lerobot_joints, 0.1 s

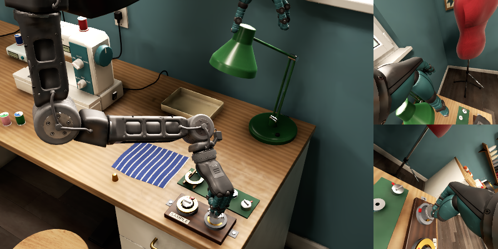R joints 3 16 -53 87 -33 -77 77, 399 -130 63, 0 -25 -97, 94 -34 9, 0, tips 15 39 124, 16 55 125, 6 44 63, -10 42 56. L joints 107 28 -99 135 68 -103 150, 393 49 514, 18 -21 -96, -76 -65 0, 96, tips 15 12 123, 21 -106 124, 4 -106 125, -13 -107 122. Torso joints 563. Base. Camera 716 -788 917, -42 67 -62, 85 53 0
{"right_j1.pos": 3.4, "right_j2.pos": 15.9, "right_j3.pos": -52.9, "right_j4.pos": 86.5, "right_j5.pos": -32.5, "right_j6.pos": -77.2, "right_j7.pos": 77.4, "right_grip.pos": 0, "right_thumb_x.pos": 14.8, "right_thumb_y.pos": 39.1, "right_thumb_z.pos": 123.7, "right_index_x.pos": 16.2, "right_index_y.pos": 54.8, "right_index_z.pos": 125.3, "right_middle_x.pos": 6.5, "right_middle_y.pos": 44.1, "right_middle_z.pos": 63.2, "right_ring_x.pos": -10.0, "right_ring_y.pos": 42.4, "right_ring_z.pos": 56.2, "left_j1.pos": 106.6, "left_j2.pos": 28.3, "left_j3.pos": -98.7, "left_j4.pos": 135.2, "left_j5.pos": 67.6, "left_j6.pos": -102.6, "left_j7.pos": 150.1, "left_grip.pos": 100, "left_thumb_x.pos": 15.0, "left_thumb_y.pos": 12.0, "left_thumb_z.pos": 123.1, "left_index_x.pos": 21.1, "left_index_y.pos": -105.6, "left_index_z.pos": 124.2, "left_middle_x.pos": 4.0, "left_middle_y.pos": -106.2, "left_middle_z.pos": 125.3, "left_ring_x.pos": -12.6, "left_ring_y.pos": -106.9, "left_ring_z.pos": 121.5, "t1.pos": 562.9, "forward.pos": 0.0, "left.pos": 0.0, "turn_left.pos": 0.0}

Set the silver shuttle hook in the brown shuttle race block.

{"right_j1.pos": 3.4, "right_j2.pos": 15.9, "right_j3.pos": -53.1, "right_j4.pos": 86.4, "right_j5.pos": -33.0, "right_j6.pos": -77.1, "right_j7.pos": 77.8, "right_grip.pos": 0, "right_thumb_x.pos": 15.8, "right_thumb_y.pos": 47.8, "right_thumb_z.pos": 120.7, "right_index_x.pos": 17.0, "right_index_y.pos": 46.6, "right_index_z.pos": 121.8, "right_middle_x.pos": 6.4, "right_middle_y.pos": 44.0, "right_middle_z.pos": 63.0, "right_ring_x.pos": -10.0, "right_ring_y.pos": 42.0, "right_ring_z.pos": 56.9, "left_j1.pos": 106.6, "left_j2.pos": 28.4, "left_j3.pos": -98.7, "left_j4.pos": 135.2, "left_j5.pos": 67.6, "left_j6.pos": -102.6, "left_j7.pos": 150.1, "left_grip.pos": 100, "left_thumb_x.pos": 15.0, "left_thumb_y.pos": 12.0, "left_thumb_z.pos": 123.1, "left_index_x.pos": 21.1, "left_index_y.pos": -105.6, "left_index_z.pos": 124.2, "left_middle_x.pos": 4.0, "left_middle_y.pos": -106.2, "left_middle_z.pos": 125.3, "left_ring_x.pos": -12.6, "left_ring_y.pos": -106.9, "left_ring_z.pos": 121.5, "t1.pos": 562.9, "forward.pos": -0.1, "left.pos": 0.0, "turn_left.pos": 0.0}
